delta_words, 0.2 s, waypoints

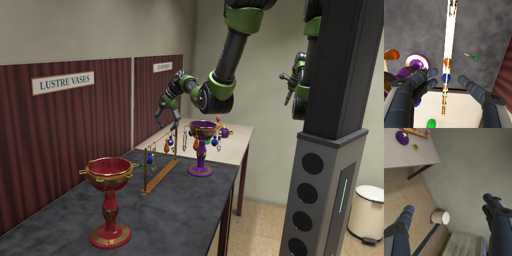R 553 222 1629, 21 50 84, 41 -83 39, 126, tips 0 -75 146, 12 74 147, -12 74 147. L -94 385 1374, 0 100 0, -96 0 28, 37, tips 0 28 145, 12 -27 146, -12 -27 147. Base. Camera 1395, 2 27 96, 100 -6 0

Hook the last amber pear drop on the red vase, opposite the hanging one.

R right 0i500500500m500500500 L left 1 down 33 away 1 tipnear 1 close 1t500500500i500500500m500499500 B500500500
